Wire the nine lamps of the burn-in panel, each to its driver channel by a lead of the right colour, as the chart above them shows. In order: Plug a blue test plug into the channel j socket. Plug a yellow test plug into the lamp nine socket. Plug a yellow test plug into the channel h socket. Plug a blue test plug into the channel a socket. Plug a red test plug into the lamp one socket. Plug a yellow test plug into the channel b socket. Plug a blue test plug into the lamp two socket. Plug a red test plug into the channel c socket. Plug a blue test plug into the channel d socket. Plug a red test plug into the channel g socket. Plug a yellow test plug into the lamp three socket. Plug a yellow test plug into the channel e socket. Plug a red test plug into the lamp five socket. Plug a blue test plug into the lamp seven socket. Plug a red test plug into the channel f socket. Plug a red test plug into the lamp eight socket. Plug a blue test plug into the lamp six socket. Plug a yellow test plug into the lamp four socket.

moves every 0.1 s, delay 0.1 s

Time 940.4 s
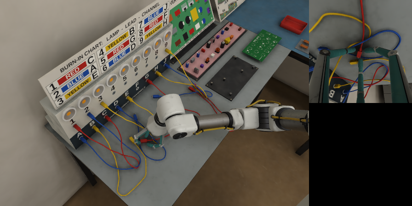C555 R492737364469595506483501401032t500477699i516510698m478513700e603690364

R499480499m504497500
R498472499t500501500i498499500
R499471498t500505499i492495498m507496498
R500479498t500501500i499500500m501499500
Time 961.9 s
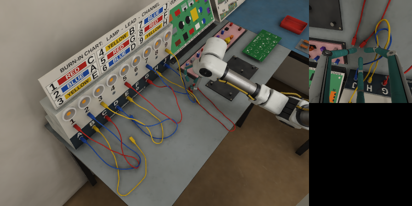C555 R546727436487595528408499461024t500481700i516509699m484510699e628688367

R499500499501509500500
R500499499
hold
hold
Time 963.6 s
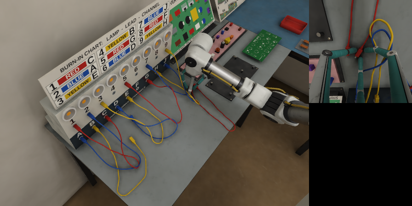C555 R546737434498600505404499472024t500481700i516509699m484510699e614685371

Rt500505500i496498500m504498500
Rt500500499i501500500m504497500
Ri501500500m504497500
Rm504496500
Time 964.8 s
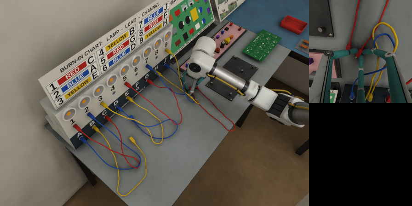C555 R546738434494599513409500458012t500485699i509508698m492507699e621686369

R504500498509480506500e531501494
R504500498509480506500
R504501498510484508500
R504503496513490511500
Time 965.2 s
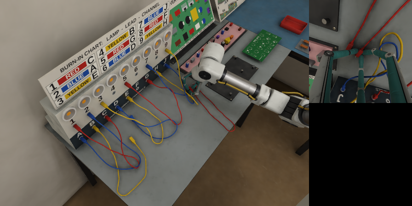C555 R546738434483596521422500437011t500486699i507508698m492507699e632687367

R504504495515496514500
R504504495517499516500
R504504495517500517500
R504504495517500517500e529517451
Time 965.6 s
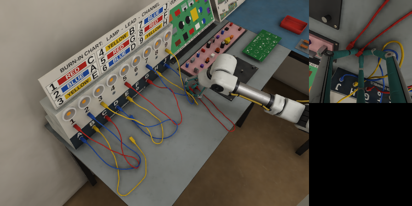C555 R546738434467588535428500431011t500486699i506508697m492507699e645690358

R503503496514501514500e520514458
R502502497e510509473
hold
hold
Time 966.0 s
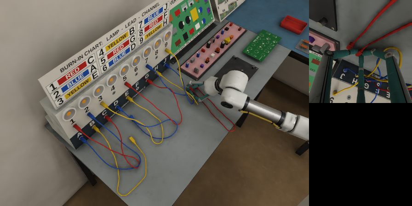C555 R547738434454574548428500431010t500485699i505508697m493507699e653694345

hold
hold
Rt500509497i499494500m506493497
R500500499500500500500t500518494i489488495m517487492
R500496499t500527489i478482488m527481485
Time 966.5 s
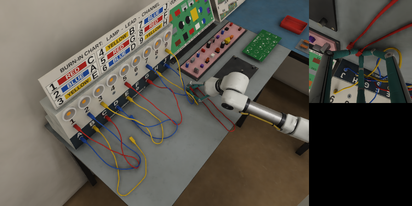C555 R547738434453573549428500431009t500486699i505508697m493507699e653694344

R500489499t500528488i476481486m527480484
R500476499500500500500t500528488
R498464499500499500500
R496452497499498499500t500527489i477480487e501488521
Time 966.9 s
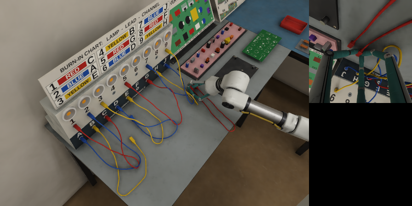C555 R547735434453574549428500431006t500487699i503507696m495507698e654694345

R491443494
R482442489499498499500
R472447484499498499500
R461459478499498499500m525479485
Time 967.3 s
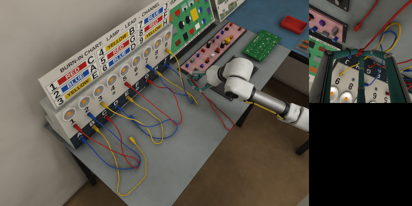C555 R544717432453574547429500429006t500487699i503507697m495506698e652690353

R452470473499498499500e456503521
R447477470499498499500e449506516
R445482470499498499500i478479486e447506512
R448496471499498499500e452506505
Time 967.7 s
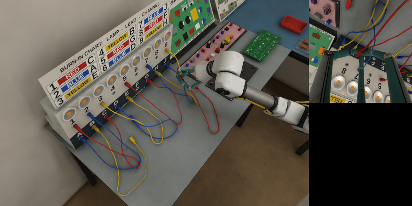C555 R528706424453576545431500428006t500487699i503507697m495506698e638690361

R452512473499498499500e460508496
R458531476499498499500
R463542481499498500500m525478485
R463546490499498500500
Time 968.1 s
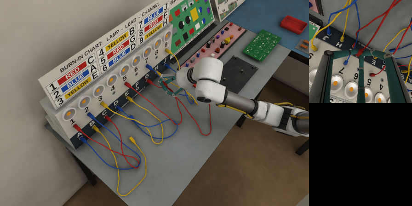C555 R511708415453577544432500427006t500487699i503507696m495506698e622693360

R461543500499498500500
R462531511499498499500
R467519517499498499500
R475509516i479478486m524477484
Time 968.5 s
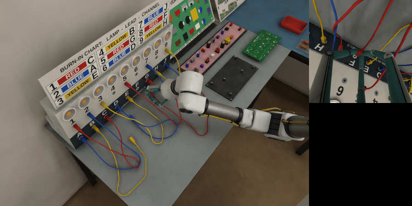C555 R497724414453578541434500425006t500487699i503507696m495506698e613695358

R483504513
R491501506
hold
R499498499
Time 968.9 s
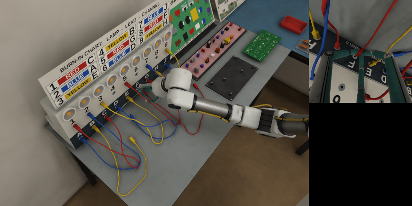C555 R490727420453579540435500424006t500486699i503506696m495506698e607693360

hold
hold
hold
hold
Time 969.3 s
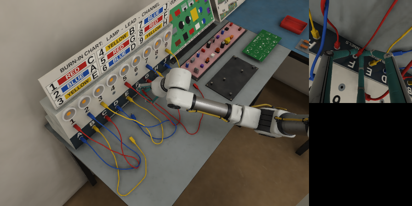C555 R490727420453579540435500424006t500486699i503506696m495506698e606693360

R496499503497499496500t500531486i476476484m526475482
R492500506495499493500t500533486i474475483m528474481
R490499508495499494500i474474482m529474480
R492499505t500533485
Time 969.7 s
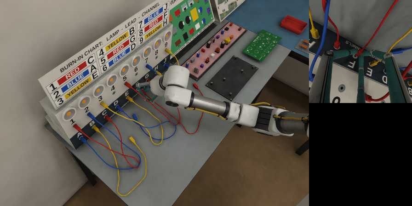C555 R489727421455581538435500424006t500486699i503506696m495506698e603692362

R495498503500500501500
R496498502503500503500
R496498502505500505500
R495498503506500507500
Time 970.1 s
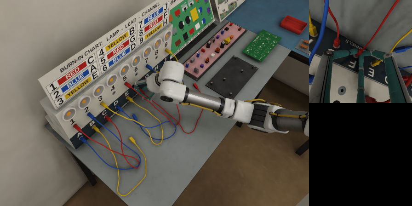C555 R486728422456582536436499424006t500486699i503506696m495505698e600690363

R494497503507500508500m527474481
R493497504506500508500
R492496504505500506500
R492496505504500504500
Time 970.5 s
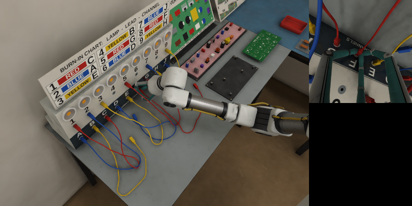C555 R485728423451577541435500424005t500485699i504505696m496505697e603692361

Ri470480482m526474482
R494496502m532479480
hold
R494496502t500533486
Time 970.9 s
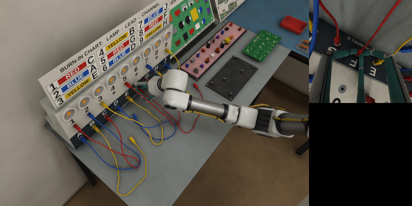C555 R485728424449574544435500424005t500486698i503506696m497505697e604693360

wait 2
R498497500
R501499498t500525490i477484487m524483486
R502499497t500509497i492494496m509494496
R502497497t500499500i501500500m501500500
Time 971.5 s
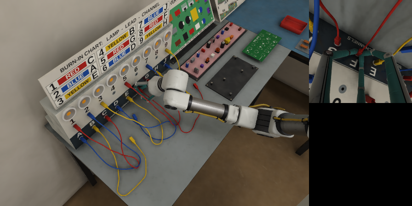C555 R485728424449574544435500424005t500486698i503506696m496506697e604693360

R504491495t500499500m500501500e504502498
R508482492t500499500i502501500m499501499
R513469488498501499500t500499500
R517459485496503497500t500498500i502501500m499501500
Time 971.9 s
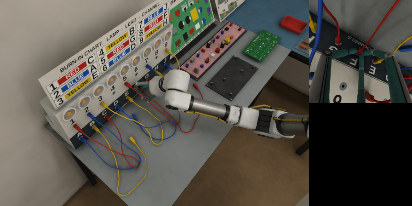C555 R486725423448573544435500424011t500483699i506507697m494507698e606694359

R522452484495505495500i506502501m493503501
R529451485494505494500t500500501i508502502m491502501
R540459494494505494500i507501502m492501501
R550471506494505494500
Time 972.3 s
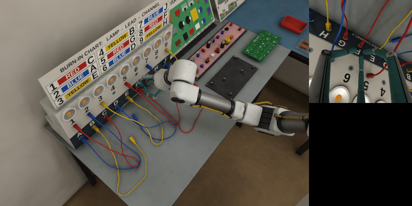C555 R493711418453578542432499427020t500481699i512509698m488509698e606692362

R556484517494505494500t500499500i502500501e526493512
R559492522494505494500t500499500e530493510
R559496524494505494500e532493510
R559497525494505494500i501500500e532492510
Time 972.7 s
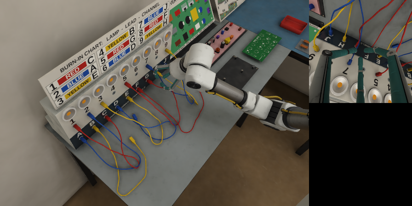C555 R512704422461583539428498431024t500481700i516509699m484509699e614689366

R558498526494505494500
R558498526494505494500
R558500525494505495500
R556505524494505495500
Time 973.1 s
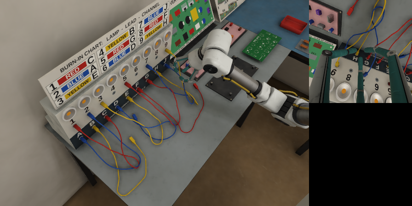C555 R534704431469589535424498436025t500481700i517509699m484509699e625686369

R545522519494505494500e522497498
R531538514495505494500
R515546507495505494500
R506545503495505494500
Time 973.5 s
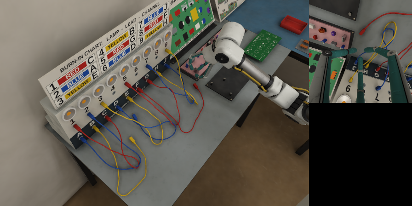C555 R550711439476593529420498440025t500481700i517509699m484509699e634685369

R501535500
R500526499
R500514498
hold
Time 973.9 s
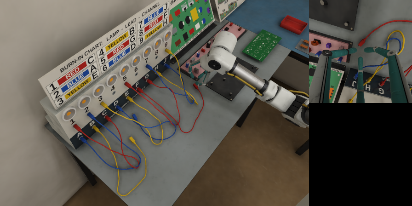C555 R552725440482595526417500444025t500481700i517509699m484509699e633686367

hold
hold
hold
R500505498500502500500
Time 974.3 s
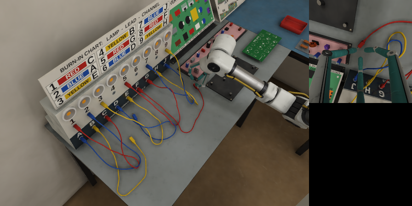C555 R552727439482595526417500444025t500481700i517509699m484509699e634687367

R500511498500505500500
R500519497500508500500
R500522497500510500500
R501520497500508500500
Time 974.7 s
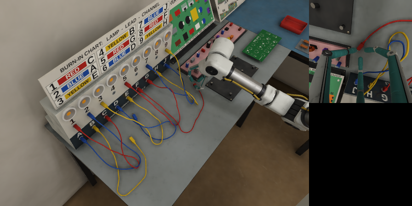C555 R552732439484595527414500449025t500481700i517509699m484509699e633688365

R500515498e496507492
R500509499
R501506499
hold
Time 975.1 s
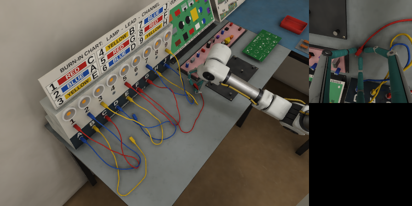C555 R553737439485595528411500454024t500481700i516509699m484509699e631691362

hold
hold
Rt500505500i499498502m503498501
hold
Rt500505500i499498501m504498500
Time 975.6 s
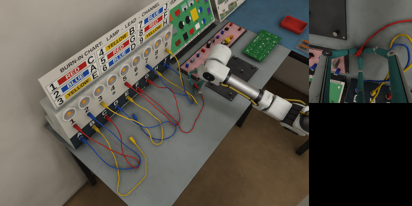C555 R553737439485595528411500454021t500482700i514509698m485509699e631691362

Rt500500499i503500501m505497500
Rt500502499i501499500m502499499
Rt500507498i496496499m505496498
R500502498504500502500t500508498i495495499
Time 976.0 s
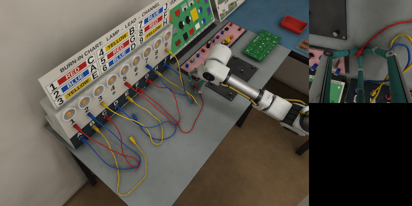C555 R553737439485595528411500454017t500484699i512508698m489507700e631691362

R501503497511500505500m505496498
R502504495517500509500
R503505493520500510500i498496500
R503505493521500511500i500496500m504495498
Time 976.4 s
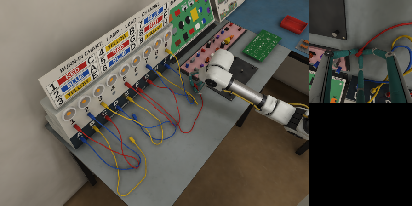C555 R553738439481591537411500454013t500485699i509508697m490507699e636693357

R502505494521500511500i502495500m503495498
R502504495517500509500
R501503496511500506500i504496501m502495498
hold
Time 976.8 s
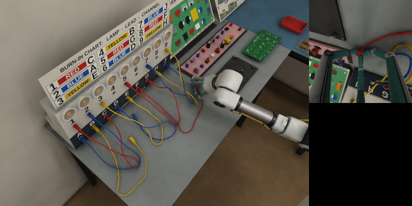C555 R553738439470577557411500454011t500485699i506507696m491506699e646697344

hold
hold
Ri505496502m501495499
Rt500515495i499490499m509490496
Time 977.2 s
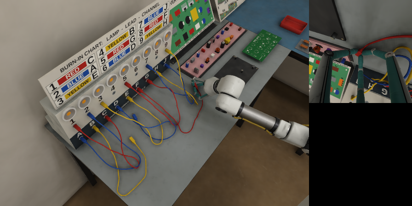C555 R553738439468573560411499454011t500485699i506507696m490506698e647698341

Rt500524491i488483494m520483490
R500499500t500530487i480479488m527479484
R500494499i481479489
R501484499500498499500t500529488i483479489m521478487
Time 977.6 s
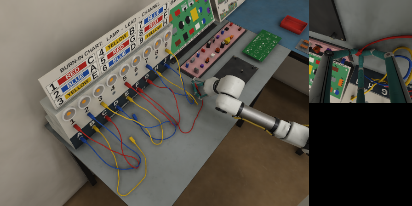C555 R553738439469573560411499454007t500486699i504506696m495505697e647698341

R501473499500495499500t500521492i492483494m511483493
R500461499499493499500i493484495m509483493e511486521
R498451499499491499500i494484495e511483526
R492444499498491499500t500524491e505481531
